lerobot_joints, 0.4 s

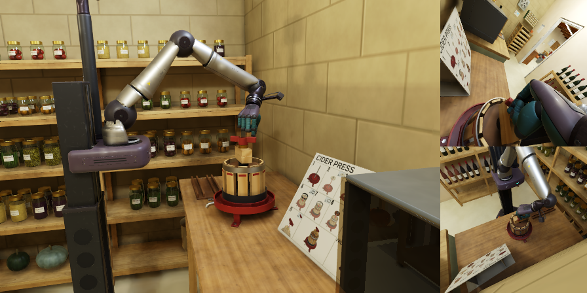R joints -7 44 -1 76 -35 92 135, 544 -70 302, -9 -15 -98, -50 -85 17, 0, tips 21 44 80, 19 41 121, 6 44 75, -10 40 67, -22 39 59. Torso joints 813. Base. Camera 199 -1204 515, 19 96 -20, 98 -20 -3
{"j1.pos": -7.1, "j2.pos": 43.9, "j3.pos": -0.8, "j4.pos": 75.6, "j5.pos": -35.2, "j6.pos": 92.5, "j7.pos": 135.5, "grip.pos": 0, "thumb_x.pos": 21.2, "thumb_y.pos": 43.8, "thumb_z.pos": 80.3, "index_x.pos": 18.6, "index_y.pos": 40.5, "index_z.pos": 121.2, "middle_x.pos": 5.8, "middle_y.pos": 43.9, "middle_z.pos": 74.6, "ring_x.pos": -10.1, "ring_y.pos": 40.1, "ring_z.pos": 66.6, "little_x.pos": -22.3, "little_y.pos": 38.7, "little_z.pos": 59.5, "t1.pos": 813.4, "forward.pos": 0.0, "left.pos": 0.0, "turn_left.pos": 0.0}

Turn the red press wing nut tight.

{"j1.pos": -4.9, "j2.pos": 38.6, "j3.pos": -1.7, "j4.pos": 85.4, "j5.pos": -36.5, "j6.pos": 87.1, "j7.pos": 135.9, "grip.pos": 0, "thumb_x.pos": 21.2, "thumb_y.pos": 43.9, "thumb_z.pos": 80.1, "index_x.pos": 18.5, "index_y.pos": 40.1, "index_z.pos": 120.8, "middle_x.pos": 5.7, "middle_y.pos": 44.0, "middle_z.pos": 74.5, "ring_x.pos": -10.1, "ring_y.pos": 40.1, "ring_z.pos": 66.5, "little_x.pos": -22.2, "little_y.pos": 38.9, "little_z.pos": 59.9, "t1.pos": 813.4, "forward.pos": 0.0, "left.pos": -0.1, "turn_left.pos": 0.0}
